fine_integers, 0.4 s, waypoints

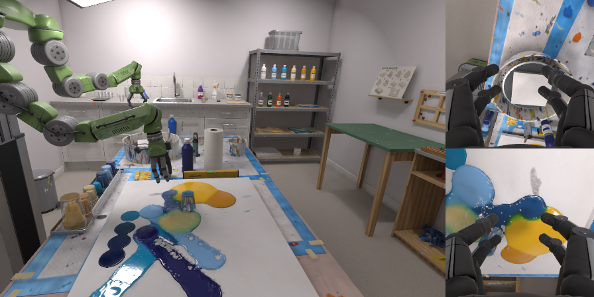R 606 -184 143, 18 -6 -98, 9 100 -5, 62, tips 19 -39 146, 18 39 147, -18 39 146, -18 -39 146. L 378 635 300, 0 0 -100, 97 25 0, 61, tips 18 39 147, 18 -38 147, -18 -38 147, -18 39 147. Base. Camera 685 -1115 559, 16 94 -31, 99 -16 3
60559,-18361,14294,1219,29497,-829,6156,1875,-3875,14648,1842,3882,14668,-1842,3885,14647,-1842,-3860,14646,37783,63486,30028,19202,24843,-39,6116,1827,3871,14656,1842,-3845,14685,-1842,-3838,14656,-1842,3893,14678,0,0,0

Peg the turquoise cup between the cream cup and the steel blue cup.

68993,-27879,15387,7540,28060,-973,6189,1874,-3891,14649,1842,3915,14671,-1842,3917,14650,-1842,-3848,14643,37782,63512,30007,19207,24849,-34,6155,1823,3889,14657,1842,-3955,14687,-1842,-3873,14659,-1842,3927,14681,2,21,5
